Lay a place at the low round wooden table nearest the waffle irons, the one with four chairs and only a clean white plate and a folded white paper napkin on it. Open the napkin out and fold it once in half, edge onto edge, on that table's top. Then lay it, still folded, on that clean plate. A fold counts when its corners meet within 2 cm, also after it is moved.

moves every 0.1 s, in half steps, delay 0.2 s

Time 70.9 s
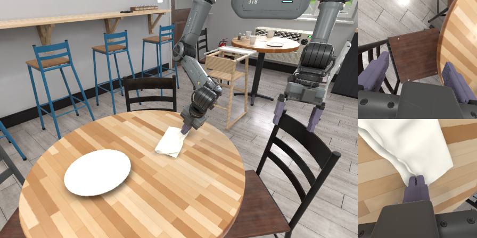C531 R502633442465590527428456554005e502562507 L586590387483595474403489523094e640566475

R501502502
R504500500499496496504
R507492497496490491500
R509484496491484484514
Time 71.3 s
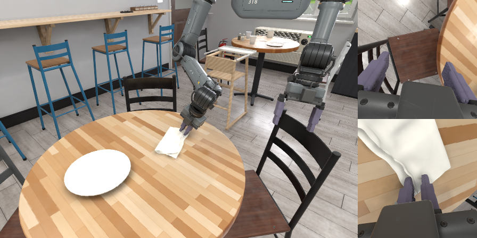C531 R502632442467591525426458553020e502562507 L586590387483595474403489523094e640566475

R505480496489480478500
R499484498489476477500
R499488496489474477500
R497490497489476477500
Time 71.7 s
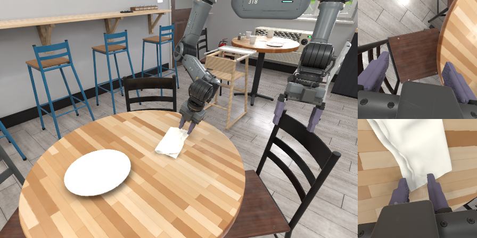C531 R503628441479597513413475543034e506565516 L586590387483595474403488523094e640566475

R492492497489476477500
R490494497489478478500
R488498498490480480500
R491500499492484486500
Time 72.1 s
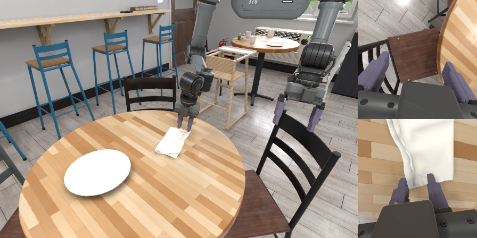C531 R502626440493600504405493530034e521569522 L586590387483595474403489523094e640566475

R496500500495492493500
hold
hold
R493500473500500500496
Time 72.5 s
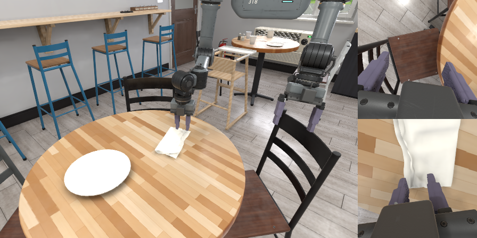C531 R500626440500600500403500522034e529570522 L586590387483595474403489523094e640566475

R487498445
R482496423
R480496418
R482496417
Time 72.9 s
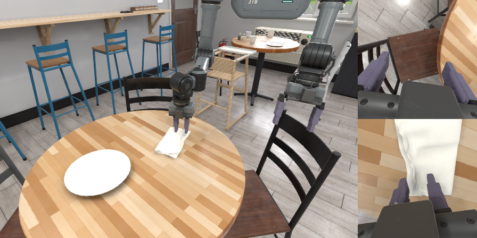C531 R498626430501600500403501523030e527569512 L586590387483595474403489523094e640566475

R483496419
R483498425
R486498437
R492498462
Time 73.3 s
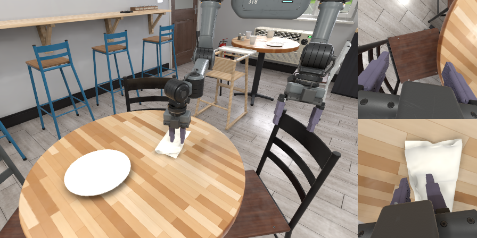C531 R494626412501600500403501522030e526565494 L586590387483595474403489523094e640566475

hold
hold
hold
R497508508502500510490
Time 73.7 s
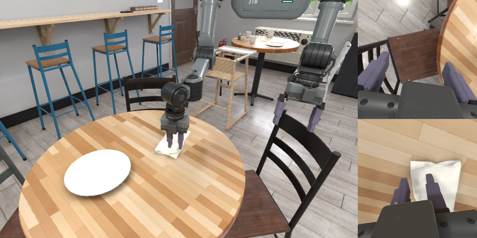C531 R493625408500600500403500522030e525563489 L586590387483595474403489523094e640566475

R491518516506500519500
R491522516506500519500
R492522507503500514500
R493518494
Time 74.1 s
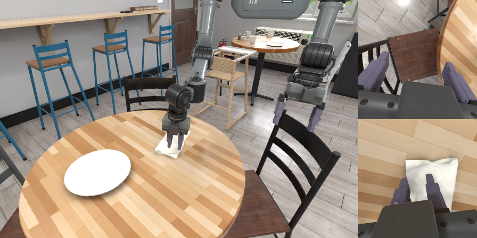C531 R492629410489599503403488522022e522564492 L586590387483595474403489523094e640566475

R494514481501500502500
R496510474e509486464
R493508473
R495506476
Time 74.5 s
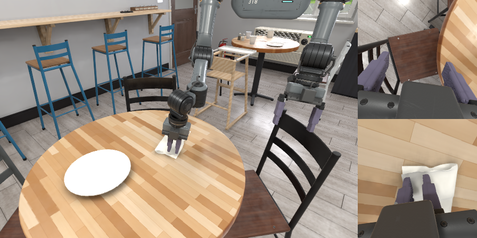C531 R491632407487599503403486522020e523562487 L586590387483595474403489523094e640566475

R494506481
R497504486
R499504492
hold
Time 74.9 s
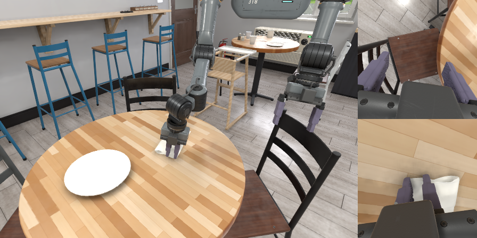C531 R490633403487599503403486522020e524559481 L586590387483595474403489523094e640566475

R500502500
hold
hold
R491472521497500493500
R481448544497502486500
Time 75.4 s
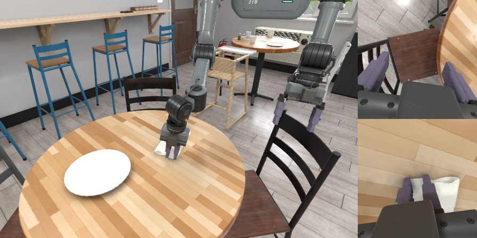C531 R490633402488599503403487522020e524559481 L586590387483595474403489523094e640566475

R468462571497506486500
R465488589497508488500
R465500600498510490500
R466502593497508493500
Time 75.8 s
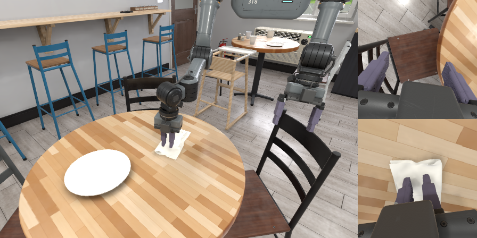C531 R484626416497600501403497526020e522565494 L586590387483595474403488523094e640566475

R478502558499504496500
hold
hold
hold
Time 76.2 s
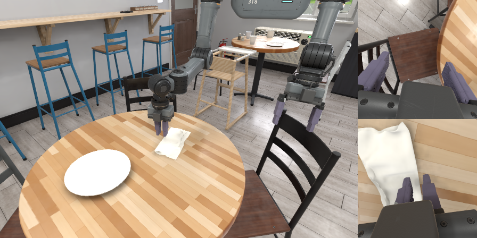C531 R479626429500600500404500529020e524567504 L586590387483595474403489523094e640566475

R501526502501502497500
R504548500500504496500
R505538496
R501516497
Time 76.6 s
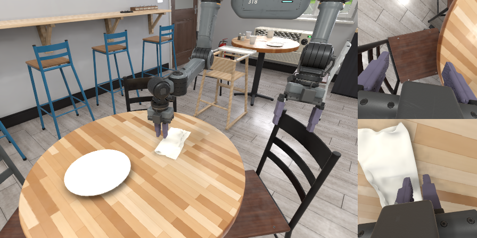C531 R480633429503600500405502531020e526567501 L586590387483595474403489523094e640566475

R496506501
hold
hold
R502500499500500500480
